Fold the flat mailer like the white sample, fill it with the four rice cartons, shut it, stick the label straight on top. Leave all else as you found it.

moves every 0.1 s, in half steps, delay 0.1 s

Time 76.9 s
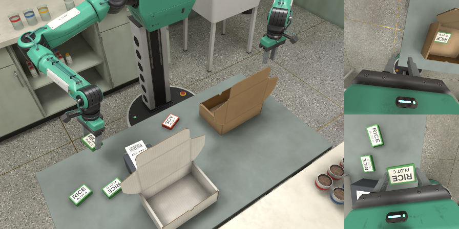C547 R412731432482597481428500569074e354668507 L601717530500600500415500447035e631659618

R595486547500472500500e528520475
R596486548500472500500e534528473
R594488549500472500500
R596488548500472500500
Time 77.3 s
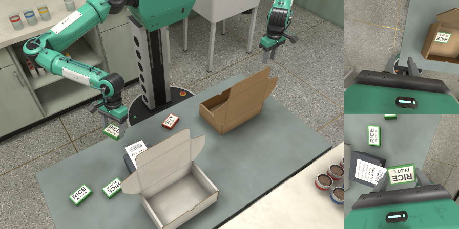C547 R433729442486597478415500552074e359672502 L600717530500600500415500447035e631659618

R595488547500472500500
R595486547500472500500
R595486547500472500500
R596488548500472500500
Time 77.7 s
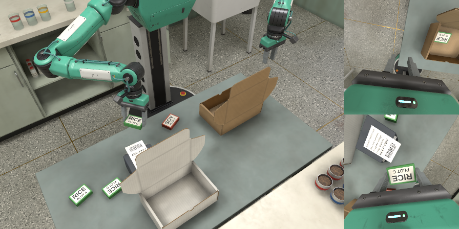C547 R453726451491597476406500533074e369680496 L601717530500600500415500447035e631659618

R596488548500472500500e571528464
R595488547500472500500
R595488545500472500500
R596494542500472500500
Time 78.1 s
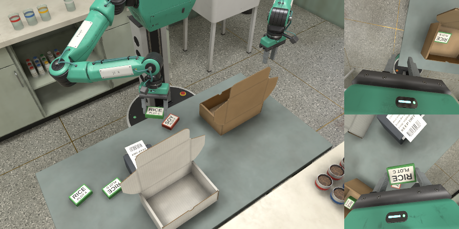C547 R474724461496597474401499513074e383687489 L601717530500600500415500447035e631659618

R599498537499470498500
R602502532501470498500
R603506530500472500500
R602510526500472500500e593512484
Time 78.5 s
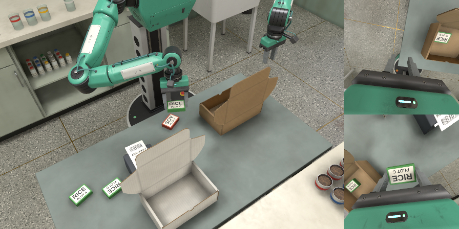C547 R496725468502597475400500491074e402692484 L601717530500600500415500447035e631659618

R602512521500472500500
R601514518499472498500
R602516520499472498500
R601516518499472498500
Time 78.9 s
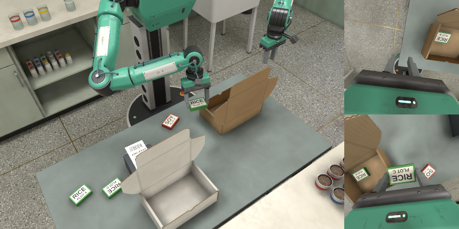C547 R518728473507597476404499470074e422695481 L601717530500600500415500447035e631659618

R603516517499472498500
R601518518499472498500e585498506
R595524517499472498500
R569548508499480498500
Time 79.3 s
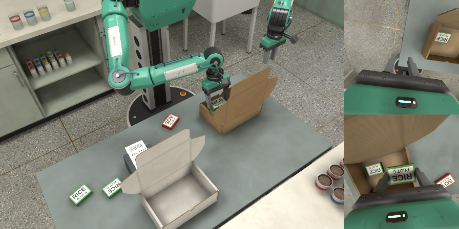C547 R541732476512597478413500451074e440696482 L601717530500600500415500447035e631659618

R541574498499490498500
R518590490
R505590490
R500572494
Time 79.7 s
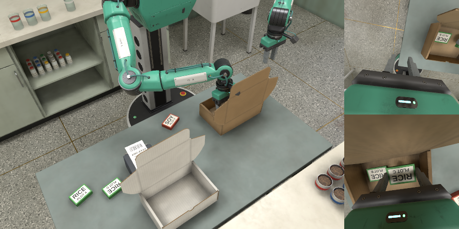C547 R550748476514597478417500445074e449701486 L601717530500600500415500447035e631659618

R497546497e502512508
R496520499
R496504501500500500511
R496500501
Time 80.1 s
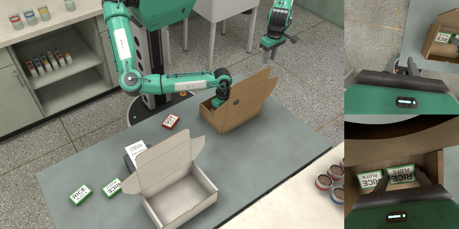C547 R550757475514597478417500445078e449704488 L601717530500600500415500447035e631659618

hold
hold
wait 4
R494498500
hold
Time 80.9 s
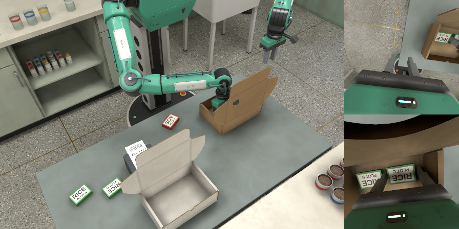C547 R550757475514597478417500445085e449704488 L601717530500600500415500447035e631659618

hold
hold
R496454507
R491410511498498499500
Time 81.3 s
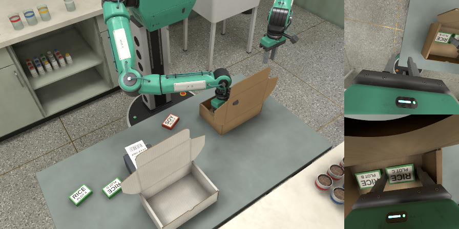C547 R549757475514597479417500445085e448704488 L601717530500600500415500447035e631659618

R486390508497496497500
R476400503498494499514
R451432483498496499500e458468477
R423468465498496499500
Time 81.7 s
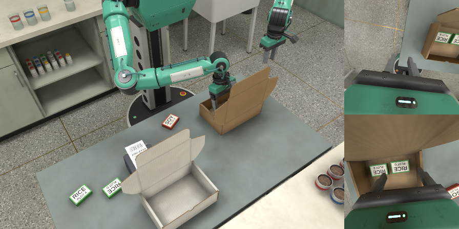C547 R545735476516596477418500442098e446698484 L601717530500600500415500447035e631659618

R407488453499496498500
R403496450499496498500
R404500452498496499500
R404500452498496499500e402486502
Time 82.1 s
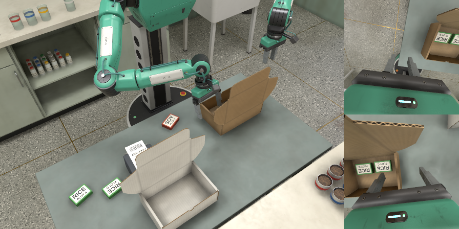C547 R526733466518596476420500440099e427695481 L601717530500600500415500447035e631659618

R404500452498496499500e405478503
R407500453498496499500
R407500453498496499500
R406500451497496497500
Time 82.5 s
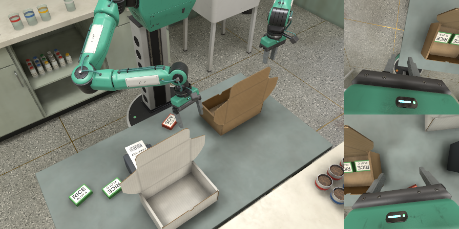C547 R506734456520595476422500437099e406691482 L601717530500600500415500447035e631659618

R406500451
R406500451498498499500
R407498453498496499500
R407500453498496499500
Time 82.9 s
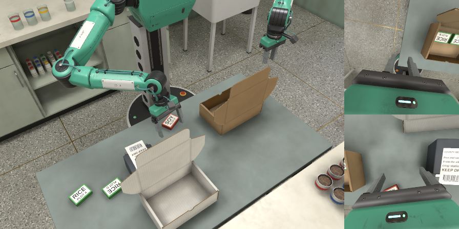C547 R486734445522594475424500435099e387686487 L601717530500600500415500447035e631659618

R406500451498496499500e439466525
R408500452498496499500
R408496450498496499500
R407498453498496499500
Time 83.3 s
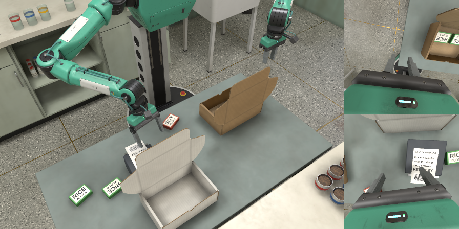C547 R466734434524594474426500433099e372679493 L601717530500600500415500447035e631659618

R407498453498498499500
R407500453498498499500
R408498452498496499500
R407498453498496499500
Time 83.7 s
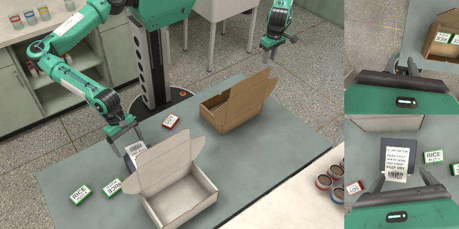C547 R445735423526593474428500431099e363674499 L600717530500600500415500447035e631659618

R407498453497496497500
R408500452
R408498450496498499500
R408498452496496499500
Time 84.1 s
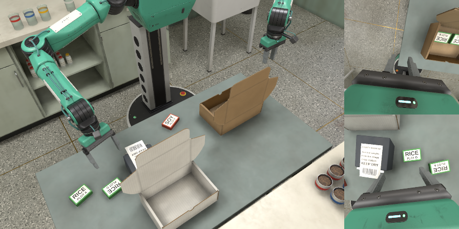C547 R425735412528592473430501429099e357670503 L600717530500600500415500447035e631659618

R407498453496496499500
R407498453498496499500e507502494
R408498452498496499500e513504488
R415504453
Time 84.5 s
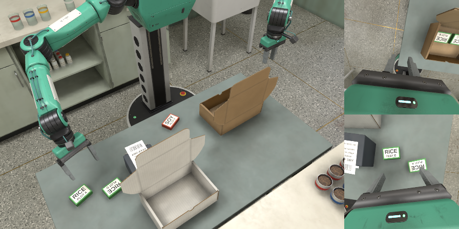C547 R405735402531591473432501427099e357669504 L600717530500600500415500447035e631659618

R445534456498498501500
R480560460
R501554475498500501500
R507532489
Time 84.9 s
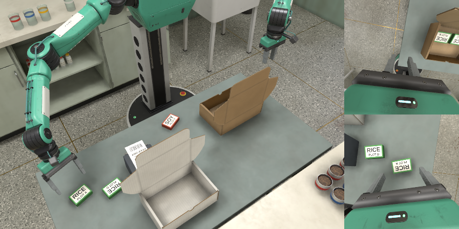C547 R395744392532591473433501425099e363675499 L600717530500600500415500447035e631659618

R506510500
hold
hold
hold
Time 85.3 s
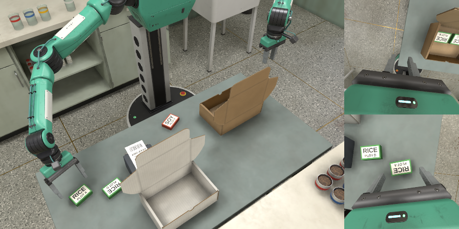C547 R396746391531591472433500426099e366678498 L600717530500600500415500447035e631659618

R502498501
R501498502
R506514500
R517546493
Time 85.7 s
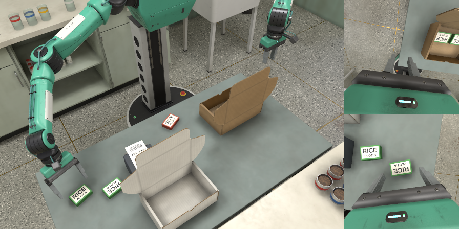C547 R396747391531591472433500426099e366678497 L600717530500600500415500447035e631659618

R522560489
R518548490
R511524495
R504506501
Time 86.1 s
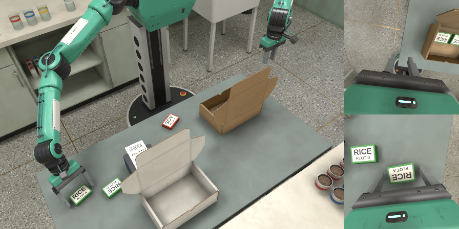C547 R400758389531591472433500426099e373684494 L601717530500600500415500447035e631659618

hold
R499496504500500500473
hold
hold
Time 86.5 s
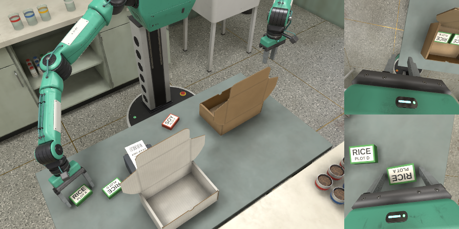C547 R400758389531591472433500426086e373685494 L600717530500600500415500447035e631659618

hold
R497490505
R489464512
R477434521
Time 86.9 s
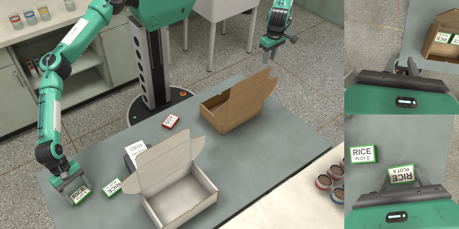C547 R400757389531591472433500426074e373684494 L600717530500600500415500447035e631659618

R473418529
R474416531e453450525
R475418528
R476424524500498500500
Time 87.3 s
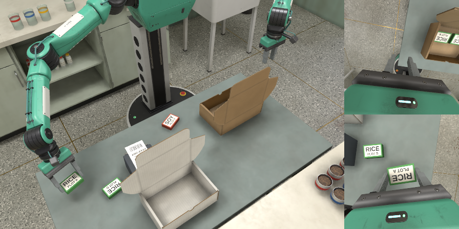C547 R394741394531591472433500426074e363675500 L600717530500600500415500447035e631659618

R486450517
R494480508
hold
hold
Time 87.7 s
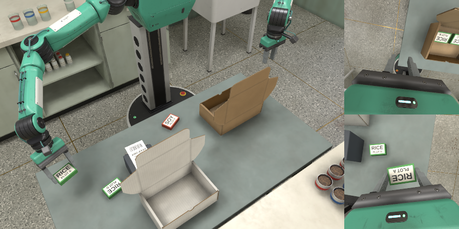C547 R391733396531591472434500425074e357669503 L600717530500600500415500447035e631659618

hold
hold
R503496503
R504496505
hold
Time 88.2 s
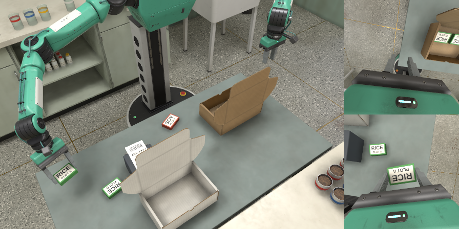C547 R391733396531591472434500425074e358669503 L600717530500600500415500447035e631659618

hold
hold
R536492529500502500500
R573488555500504500500
R588486570500504500500
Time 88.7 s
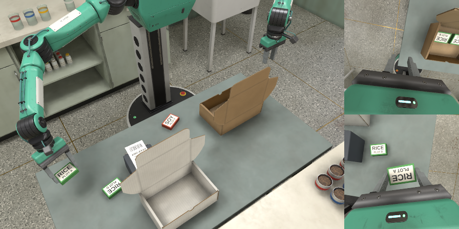C547 R394733398531591472433500426074e356668504 L600717530500600500415501447035e631659618

R588486570500504500500
R587488568500504500500
R587488568
R587488568500504500500
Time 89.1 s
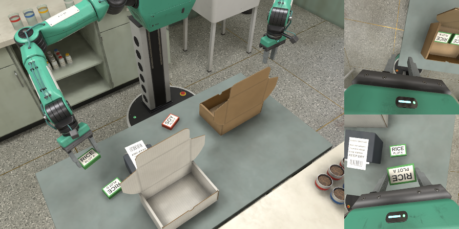C547 R413731412530591470431499428074e351663509 L601717530500600500415500447035e631659618

R587488568
R587488568501502498500
R587488566501504498500
R587488566
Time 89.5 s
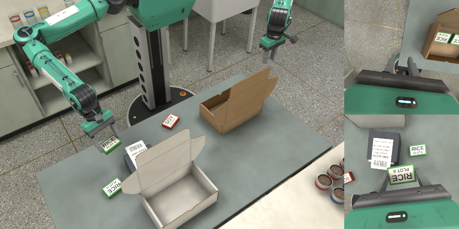C547 R432729426529591470429499430074e351663509 L600717530500600500415500447035e631659618

R587488566500504500500e524520476
R587488566
R585488566500504500500
R585490568502504499500
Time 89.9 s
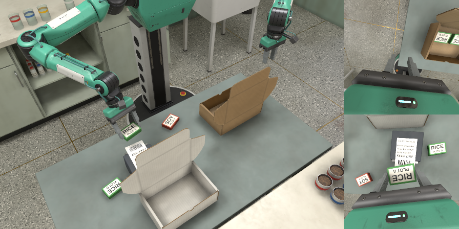C547 R450726440528591468427499432074e355667505 L600717530500600500415500447035e631659618

R587488566
R587488566500502500500
R585490566500504500500
R586492564502504499500
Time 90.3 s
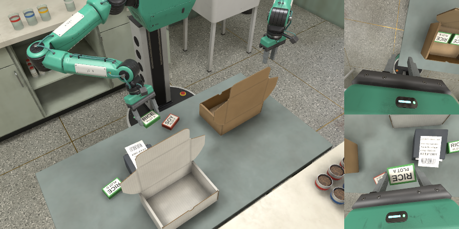C547 R469724454528591468425500434074e364675498 L601717530500600500415500447035e631659618

R589494561502504499500e583544456
R591498558500504500500
R592500556500504500500
R593504553
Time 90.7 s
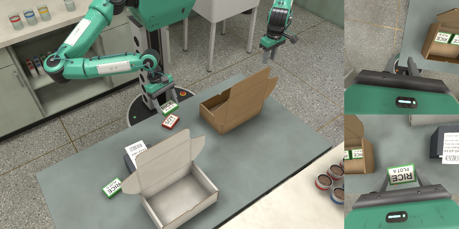C547 R488724466527591467423500437074e381685489 L601717530500600500415500447035e631659618

R595506551500504500500
R595510547500504500500
R597512544500504500500e614530484
R597512544500504500500
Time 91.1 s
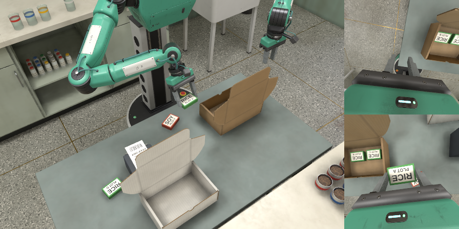C547 R509725477526591467421500439074e404695484 L601717530500600500415500447035e631659618

R597512544
R597512544500504500500
R595512545500504500500
R595512545499504498500e607512514
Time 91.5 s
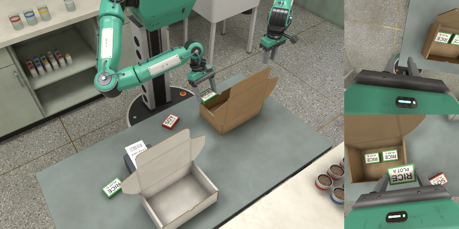C547 R530728486524591466419499441074e429700483 L601717530500600500415500447035e631659618

R594512543499504498500
R594512543
R590518542500502500500
R567546530
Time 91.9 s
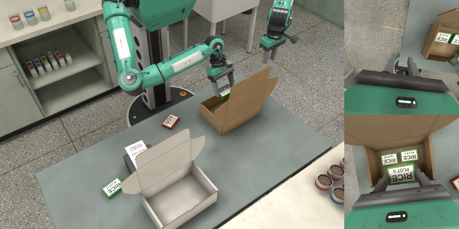C547 R551732495523591465417499444074e451702488 L601717530500600500415500447035e631659618

R539572518499502498500e529526527
R512590507501502498500e502532522
R501592502e491534519
R496574499
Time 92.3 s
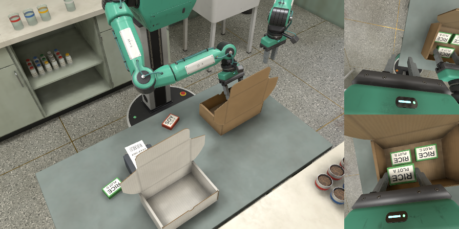C547 R562745500523591465416499445074e460707494 L601717530500600500415500447035e631659618

R496546499
R496520501
R496504501500500500511
hold
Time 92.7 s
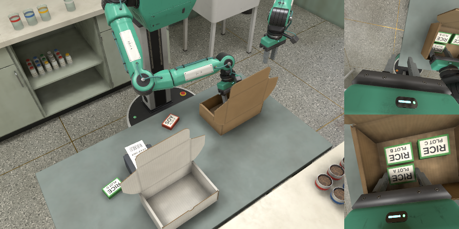C547 R561757500523591465417500445074e458712496 L601717530500600500415500447035e631659618

hold
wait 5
R496500499
hold
R496500499
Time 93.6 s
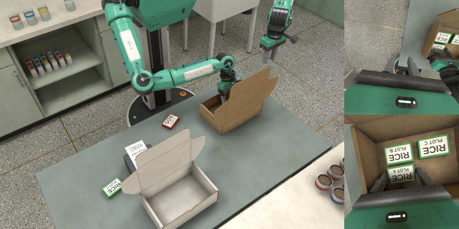C547 R561757500523591465416500445085e458712496 L601717530500600500415500447035e631659618

hold
hold
R498452501
R496408501501498502514
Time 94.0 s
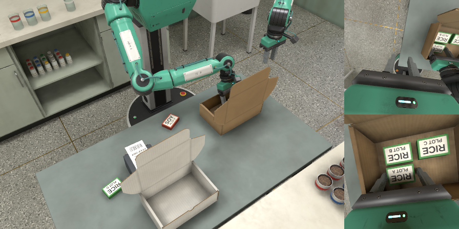C547 R561757500523591465416500445085e458712496 L601717530500600500415500447035e631659618

R493390498502496501500e511454474
R483400491502496501500e502454472
R455430468502498501500e468468470
R428468448502498501500e433484470
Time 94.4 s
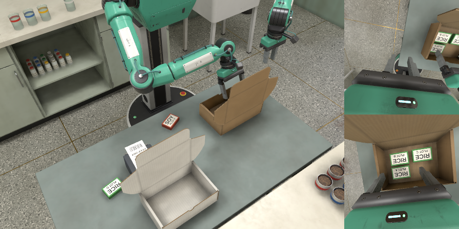C547 R559735498523592467418500443099e459704491 L601717530500600500415500447035e631659618

R414490436502498501500e414490471
R412496437502498501500e407490476
R412500437502498501500
R412500437501498504500
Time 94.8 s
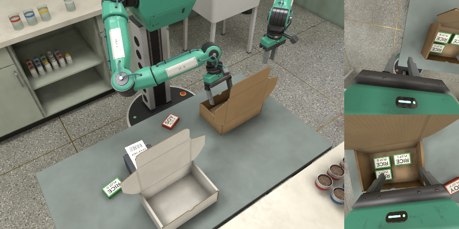C547 R541733484522592469419500442099e442701485 L601717530500600500415500447035e631659618

R412498437501498502500
R412498437502496501500
R412500437
R412498437501498502500e416474498
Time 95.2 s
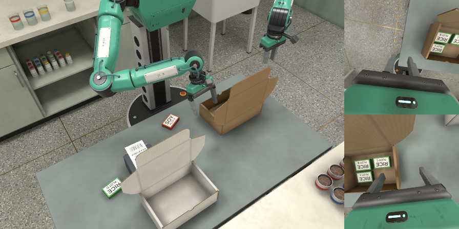C547 R522733470522593471420500440099e421698483 L601717530500600500415500447035e631659618

R415498438501498504500e418468499
R415498438502498501500e425472506
R415498438502498501500
R412498437
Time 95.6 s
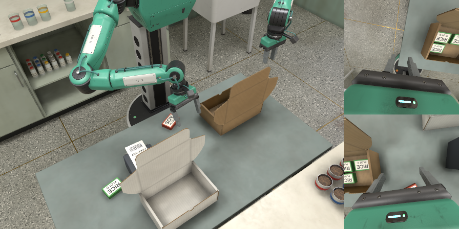C547 R504733457521594473421500439099e403693483 L601717530500600500415500447035e631659618

R412500437501498502500
R414500436502498501500
R415498438502498501500
R415498438501498502500
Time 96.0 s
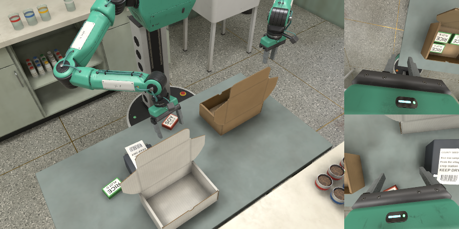C547 R485733443520595475422500437099e388688487 L601717530500600500415500447035e631659618

R415498438501498504500
R415498438
R415498438502498501500e468476512
R415498438502496501500e474478510
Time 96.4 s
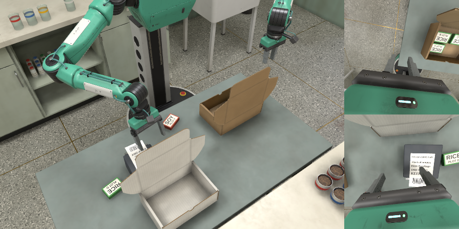C547 R467734429519595477423500436099e378683491 L601717530500600500415500447035e631659618

R415496438e481484508
R415498438501498502500e485488507
R415498438501498502500
R416498437501498502500
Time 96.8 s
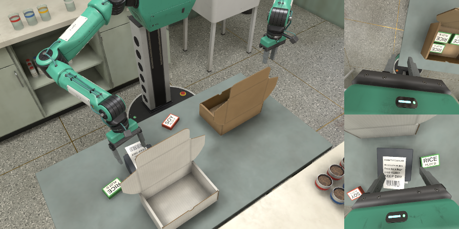C547 R448734415519596479425500434099e372678493 L600717530500600500415500447035e631659618

R416498437501498504500
R419504439501498504500
R445534450
R473562460
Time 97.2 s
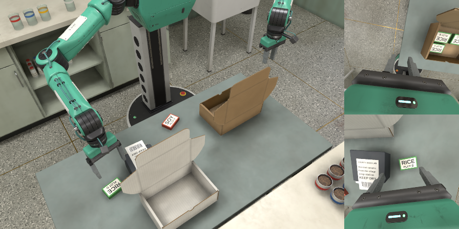C547 R431735401517597481426500433099e373678492 L600717530500600500415500447035e631659618

R493558477
R503534491
R504512501
hold
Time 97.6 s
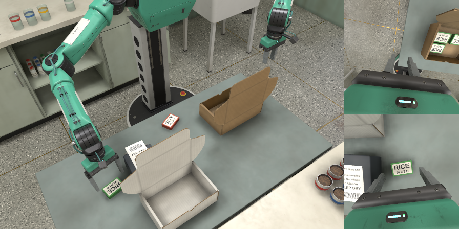C547 R429746396517597481426500433099e378682490 L600717530500600500415500447035e631659618

R499496504500500500500
R501498502
hold
R502502501
